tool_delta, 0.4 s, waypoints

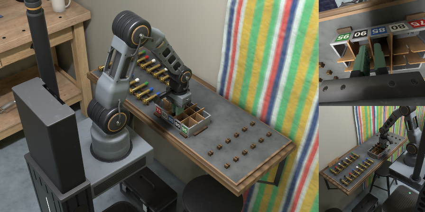R 85 1118 1292, 0 100 0, -66 0 75, 12. Base. Camera 1216, 1 65 76, 100 -1 0

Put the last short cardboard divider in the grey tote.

R518510450500501503500
